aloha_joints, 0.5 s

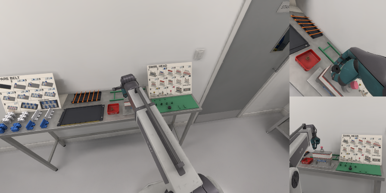R joints -13 98 100 -4 -61 6, 717 159 183, 0 0 -100, 99 13 0, 21, tips 16 29 122, 23 66 123, 6 65 123, -8 29 64, -17 31 56. Torso joints 680. Base. Head -12 43. Camera 35 154 786, 72 -15 -68, -21 -98 0
[-0.225, 1.713, 0.100, -0.062, -1.070, 0.109, 0.23, 0.016, 0.029, 0.122, 0.023, 0.066, 0.123, 0.006, 0.065, 0.123, -0.008, 0.029, 0.064, -0.017, 0.031, 0.056, 0.680, 0.000, 0.000, 0.000, -0.210, 0.750]

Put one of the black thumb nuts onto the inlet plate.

[-0.223, 1.701, 0.098, -0.060, -1.054, 0.107, 0.07, 0.016, 0.043, 0.117, 0.022, 0.058, 0.121, 0.006, 0.057, 0.120, -0.008, 0.029, 0.063, -0.017, 0.031, 0.057, 0.680, 0.000, 0.000, 0.000, -0.209, 0.750]
